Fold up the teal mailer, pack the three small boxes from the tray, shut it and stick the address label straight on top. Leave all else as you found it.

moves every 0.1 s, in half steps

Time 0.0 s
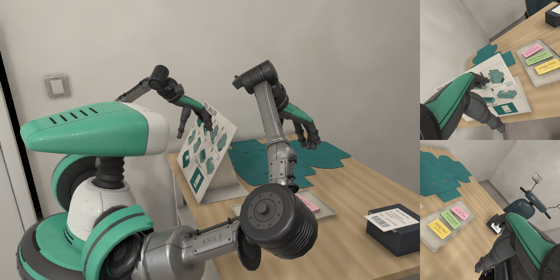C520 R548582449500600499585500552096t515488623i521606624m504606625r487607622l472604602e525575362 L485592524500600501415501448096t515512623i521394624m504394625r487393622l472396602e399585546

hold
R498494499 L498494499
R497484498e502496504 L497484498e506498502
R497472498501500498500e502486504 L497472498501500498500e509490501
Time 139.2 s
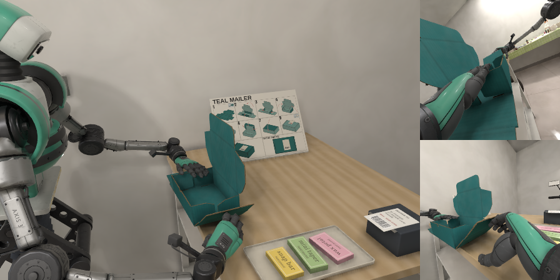C520 R499641452484550585569444546071t515504624i521589625m504590625r487590622l472591608e414613386 L474653542516582444453556568029t556396574i526356597m504347602r482355598l460377585e383608561

R504482537505478468500e541496525
R505474554507466454500
R506472558507462448500
R504476556507462448500
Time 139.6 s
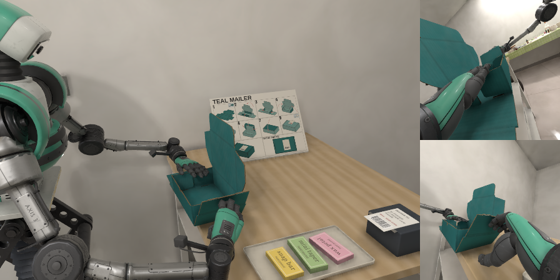C520 R500637461481551584539426554071t515504624i521589625m504590625r487590622l472591608e424612393 L474653542516581444453556568029t556396574i526356597m504347602r482355598l460377585e382608561

R506484552508464450500
R505492547510464453500
R505496547510464453500 Lt500501502
R501492546505470462500t500504501i500498501r500498500l500499501
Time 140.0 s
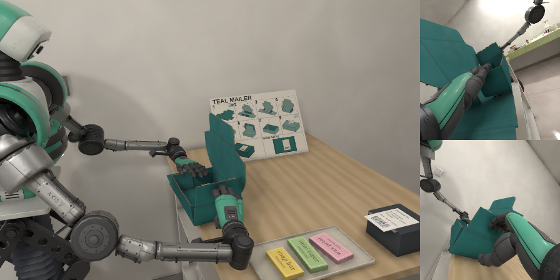C520 R500634471478552582496415553070t515504624i521589625m504590625r487590622l472591608e439605406 L474653542516581444453556568030t556396574i526356597m504347602r482355598l460377585e382608561

R498484543498478479500t501508501i500496501m500498500
R494480540492486491500t501511500i500495500m500497500
R494478542488488497500t500511500i500495500
R493486546488490499500t499495500i501504500m500499500
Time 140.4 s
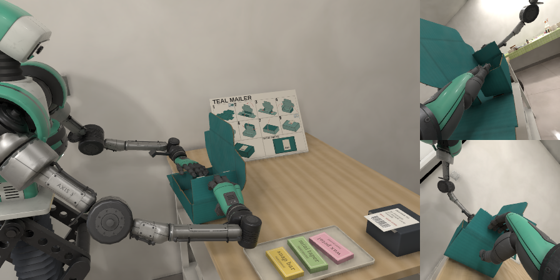C520 R499630479473557577481418554055t516515625i521582626m504587625r487588622l473588609e444601411 L474653542516581444452556568030t556396575i526356597m504347602r482355598l460377585e382608561

R492500556487496496500i501506500 Lt501501501
R493514552487500496500t500490500i501508499m500502500r500501500l500502499
R497520537485500495500t500491500i500512499m501507500r500506500l500507498
R502524521483500493500i500507499m501509500
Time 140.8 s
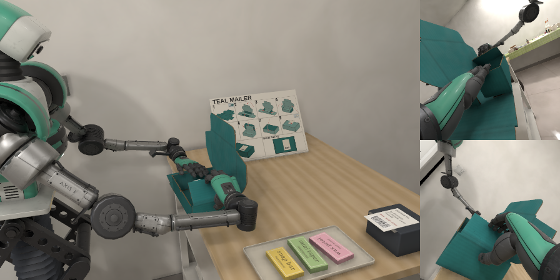C520 R497632487473565571477424561070t515505625i522591625m504588625r487590622l473589609e444601414 L474653543517581444452556568030t556396575i526356597m504347602r482355598l460377585e382608561

R502524515483500493500i499503500m500509500
R502524515476502491500t500501499i500496500m500502500r500498500l499501500
R503524520460502486500m499499501
R504520516460502486500i500496501m499496501e505494483
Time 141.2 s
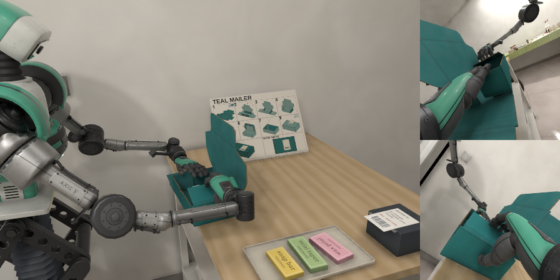C520 R497636490477576561473435571077t515502624i521593625m505596625r487592622l473593608e444601413 L474653542517581444452556568030t556396575i526356597m504347602r482355598l460377585e382608561

R503510509478500491500t500501500i499497501m499496501
R503504503m500496500
Ri499497500m500496500
hold
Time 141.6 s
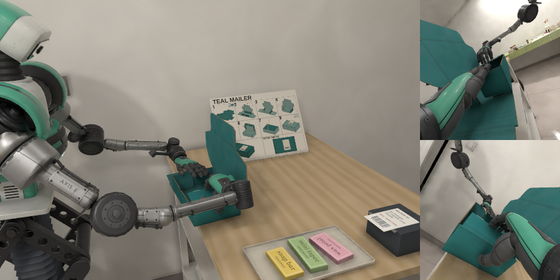C520 R498638491482585550470447579073t515503624i521591626m504593626r487591622l472593608e445600412 L474653543516581444452556568030t556396575i526356597m504347602r482355598l460377585e382608561

R504506501494502500500t500502500i500501500m500499500r500496500l500496501
R503512503484502497500t500509500i500498500m500499499 Lt500501500l500504505
R505516504479502494500
R505518506477502493500t500507500i500496500m500497500r500498500l500499500 Lt500500501
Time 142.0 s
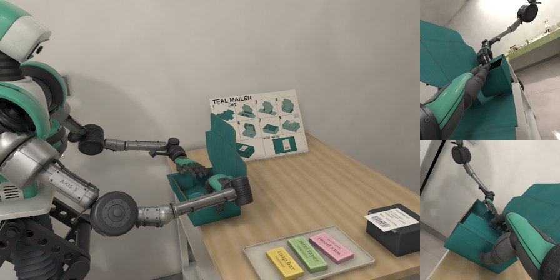C520 R498640491484589542469455584067t515509624i521590625m504592625r488587622l472588609e445599412 L474653542517581444453556568030t556396574i526356597m504347602r482355598l460376584e382608561

R505516506477502493500t500506500i500494500m500496500r500497500l500497500 Lt502501501
R505514506477500493500i500493500m500495500r500496500 Lt502501501
R507514504479500492500t500505500m500496500r500496500l500497500 Lt498500501
R507514504479500492500t500505500i499494500m500496500r500496500l500497500
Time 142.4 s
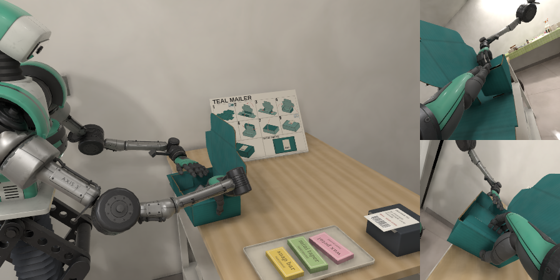C520 R499643491489595528468470590058t515513624i522586625m504587625r488584622l472585609e446598412 L474653542517581444453556568030t557397574i526356597m504347602r482355598l460376584e382608561

R506514502479500494500t500505500m500497500r500496500l500497500
R504512501479500494500t500505500i499495500m500497500r500498500l500497500 Lt498499501l499506507
R502512499479500492500t500505499i500495500m500497500l500497500
R502512499479500492500i500495500m500497500r500498500l500497500 Ll499506506
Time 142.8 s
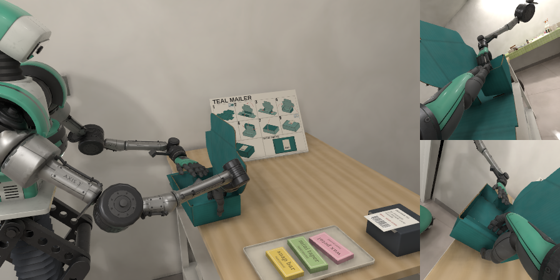C520 R499645490494599514466485593049t515518624i521581625m504583625r488581622l472581609e448596413 L474653543517581444453556568030t556396575i526356597m504347602r482355598l460375583e382608561

R504510499481500494500t500504500i500495500m500497500r500499500l500497500
R504508499485500495500t500504500m500497500r500499500l500497500
R502506499487500496500t500504500i500496500m500497500r500499500 Ll500506507
R503506497488500497500t500504500i500496500m500497500l500497500
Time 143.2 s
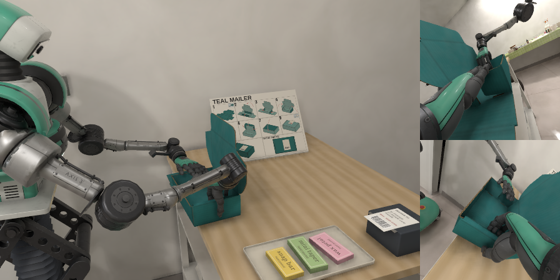C520 R500647489498600503466496594042t515522624i521578625m504580625r488580622l472578609e449595413 L474653543517581444453556568029t555396574i526356597m504347602r482355598l460377585e382608561

R502506499488500497500i500496500m500497500
R502508499488500497500t500503500i500496500m500497500r500499500l500497500
R503506497490500497500t500503500i500495500m500497500l500497500
R507506492t500503499m500497500r500499500l500497500
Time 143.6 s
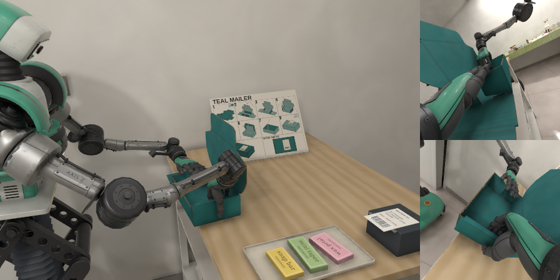C520 R500648488501600495466505594034t516527624i521575625m504576625r488578622l472574609e450594414 L474653543517581444453556568029t555396575i526356597m504347602r482355598l460377585e382608561

R509506490498500499500t500503499i500495499m500497500r500499500l500497500
R509506490498500499500t500503499m500497500
R509504492t500502500r500499500l501498500 Ll499506506
R506504495498500499500t500502500i500496500m500498500r500498500
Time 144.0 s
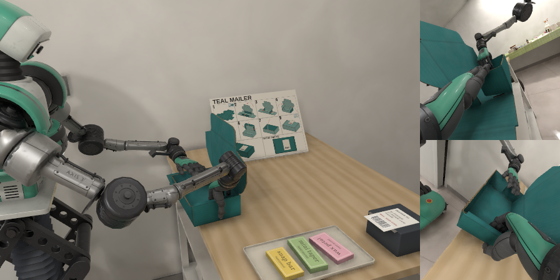C520 R501648486501600493466507594028t516530623i521572625m504573625r488577622l472571609e450594414 L474653543517581445453556568029t555396575i526356597m504347602r482355598l460377585e382608561

R504502499t500503500i500495500m500497500 Lt500501500l499506506
Rt500505499i500494499m500497499r500498499l500499500 Lt501500500
Rt500506499i500494499m500496499r500498499l500498500 Lt501500500
Rt500506498i500493498m500496499l500497500 Lt499500500
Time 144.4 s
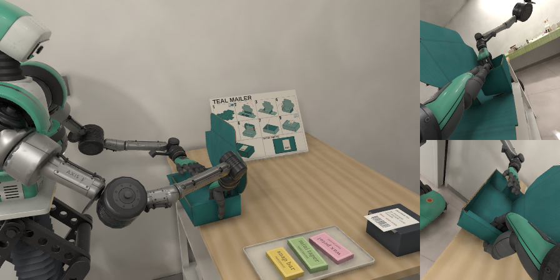C520 R502649486502600493466507594020t516535622i521569625m504571625r488575621l473569609e450594414 L474653543517581444453556568029t556396574i526356597m504347602r482355598l460378586e382608561

Rt500506499i499493499r500499500 Lt499500500
Rt500505499i499493499m500497500l500498500 Lt500500501
Rt500505499m500497500r500499500 Lt499500501
Rt501507498i500493499m500496500r500499500l500498500 Ll500505505
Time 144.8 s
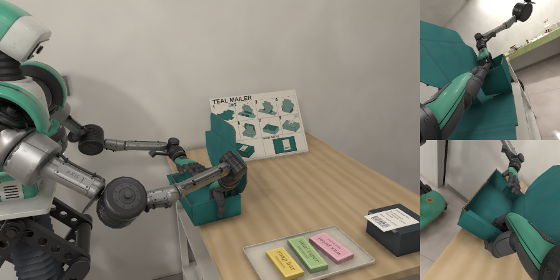C520 R502649486502600493466507594013t516539622i521565625m504567624r488574621l473567609e450594414 L474653543517581444453556568029t556396574i526356597m504347602r482355598l460378586e382608561

Rt501509497i500492498m500496499l500497500 Lt499500501
Rt501510496i500491498m500496499r500498500
Rt501511496i500492498m500496499l500498500 Ll499505506
Rt501512496i500493498r500498500l500498500 Lt500501501
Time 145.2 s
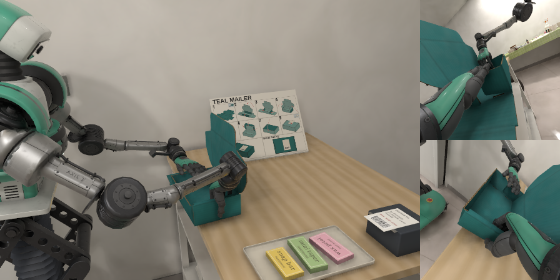C520 R502649486502600493466507594006t516541621i521562624m504563624r488572621l473564609e450594414 L474653542517581444453556568029t556396574i526356597m504347602r482355598l460378585e382608561

Rt501513495i500492497m500497499r500498500 Lt501501501l499505506
Rt501514494i499491497m500496499 Lt500501501l499505506
Rt502515493i499490497r500498500l500499500 Ll499505505
Rt502516493m500496499r500498500 Ll499506507
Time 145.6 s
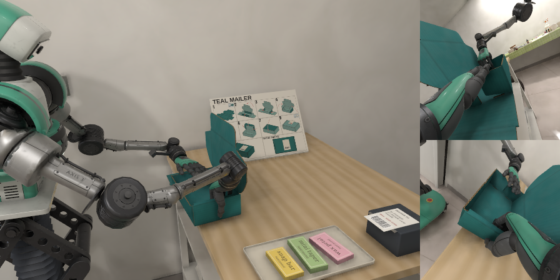C520 R502649486502600493466507594005t516542621i521561624m504562624r488570621l472562609e450594414 L474653542517581444453556568030t555396575i526356597m504347602r482355598l460375583e382608561

Rt502517492i500489496m500495498r500498500l500499500 Ll500508509
Rt502519491i500488496r500498500 Lt499500500l499509509
Rt502520491m500494498r500498500l500498500 Lt501500499
Rt502521490i499487495r500497500 Ll499506506
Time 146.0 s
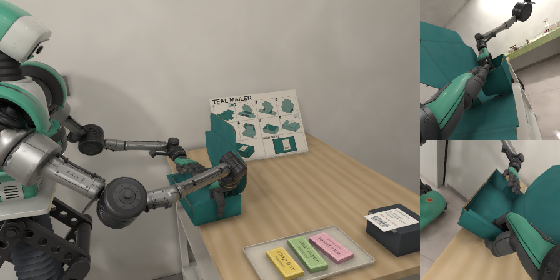C520 R502649486502600493466507594005t516542622i521561624m504562624r488567621l472562609e450594414 L474653543517581445453556568030t554396575i526356597m504347602r482355598l460379587e382608561

Lt503500500l499504504
Rr500497500l501498499 Ll499503503
Rt503522490 L494518498
L494504498t499500500
Rr500497499l500499500 L496486499t499500501
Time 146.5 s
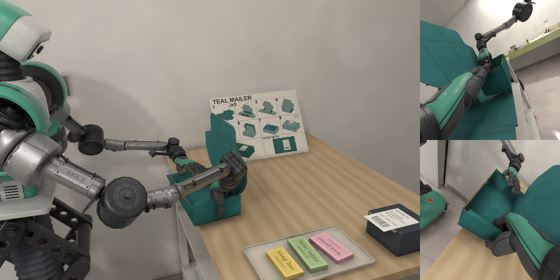C520 R502649486502600493466507594004t516542622i521561624m504562624r488564621l473561609e450594414 L473653542516582445452556568030t556396574i526356597m504347602r482355598l460378585e382608561

L494458498500496508500
L494434498504490507500
L492422493516478509500l501497497
L492424485528466510500l501496496
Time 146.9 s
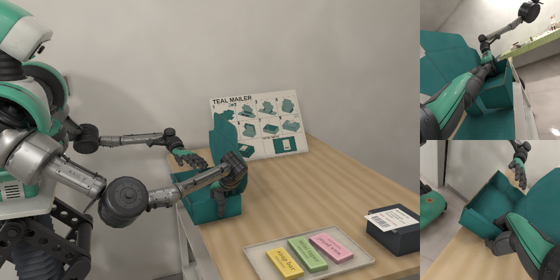C520 R502649486501600493466507594004t516543622i521561625m504562624r488562621l472561609e450594414 L473643542515584448447552567030t556396575i526356597m504347602r482355598l459381590e373607566

L495428467533458510500
L500436450533456510500
L505448433531458509500
L508460429529460508500l500500499
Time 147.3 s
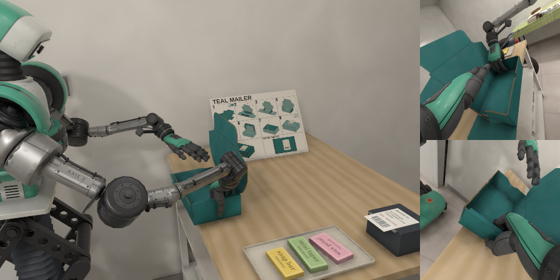C520 R502649486502600493466507594004t516543622i521562625m504562624r488562621l472561609e450594414 L472629533520595478423530556030t556396575i527356597m504347602r482355598l460377586e364603573

L507474454518474503500
L503488482506488500500
Rt502521489i500485495m501493497r500499500
hold
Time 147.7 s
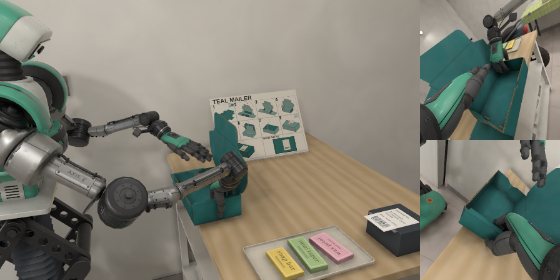C520 R502649486501600493466507594004t516543622i521562625m504562624r488562620l472561609e450594414 L473626528521597488416524548030t556396575i527356597m504347602r482355598l460378585e366603572

hold
hold
L498498499
hold
